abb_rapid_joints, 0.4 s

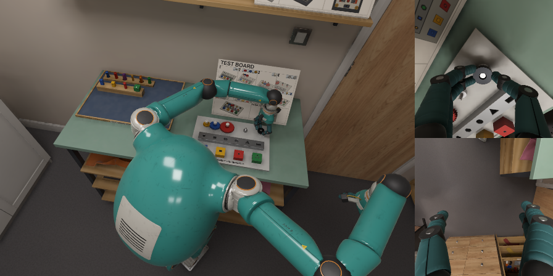R joints 104 141 -69 109 115 -99 -30, 272 -555 1013, 0 0 -100, 89 46 0, 126, tips 0 -75 146, 12 74 147, -12 74 147. L joints 119 19 -75 59 -89 90 -49, 557 -92 846, 1 0 -100, -42 -91 -1, 25, tips 0 21 145, 12 -21 146, -12 -22 146. Torso joints 372. Base. Camera -279 -306 1824, 50 33 -80, 60 -80 5
T_ROB_R: MoveAbsJ [104.3,140.6,-69.4,108.8,115.4,-98.7,-29.9], vmax, fine, tool0;
T_ROB_R: g_MoveTo 126.1;
T_ROB_R: Set_thumb [0.0,-74.9,145.6];
T_ROB_R: Set_index [11.5,73.7,146.7];
T_ROB_R: Set_middle [-11.5,73.7,146.7];
T_ROB_L: MoveAbsJ [119.2,18.9,-75.3,59.4,-89.5,90.1,-48.9], vmax, fine, tool0;
T_ROB_L: g_MoveTo 25.4;
T_ROB_L: Set_thumb [0.0,21.2,144.7];
T_ROB_L: Set_index [11.5,-20.9,146.3];
T_ROB_L: Set_middle [-11.5,-21.6,146.0];
Set_torso [371.8];
Set_base [0.0,0.0,0.0];

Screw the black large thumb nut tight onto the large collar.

T_ROB_R: MoveAbsJ [104.4,140.6,-69.3,108.9,115.4,-98.7,-29.9], vmax, fine, tool0;
T_ROB_R: Set_index [11.5,73.6,146.8];
T_ROB_R: Set_middle [-11.5,73.6,146.8];
T_ROB_L: MoveAbsJ [118.9,19.4,-75.1,60.1,-89.4,90.2,-98.5], vmax, fine, tool0;
T_ROB_L: g_MoveTo 10.7;
T_ROB_L: Set_thumb [0.0,-3.0,133.7];
T_ROB_L: Set_index [11.5,-0.4,138.5];
T_ROB_L: Set_middle [-11.5,-2.2,139.1];
Set_base [0.1,0.0,0.0];
